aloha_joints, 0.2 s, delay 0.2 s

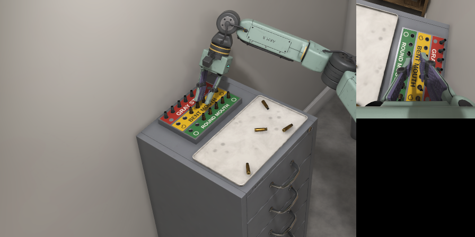R joints 46 83 -67 73 -76 93 -73, 834 -2 864, 2 53 -85, 98 17 14, 19. Torso joints 578. Base. Camera -60 950 1998, 54 -50 -68, -74 -66 -10
[0.803, 1.441, -1.177, 1.277, -1.325, 1.630, -1.278, 0.16, 0.578, 0.000, 0.000, 0.000]

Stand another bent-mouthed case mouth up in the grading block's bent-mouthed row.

[0.969, 1.656, -1.352, 1.597, -1.411, 1.736, -1.570, 0.16, 0.576, 0.000, 0.000, 0.000]
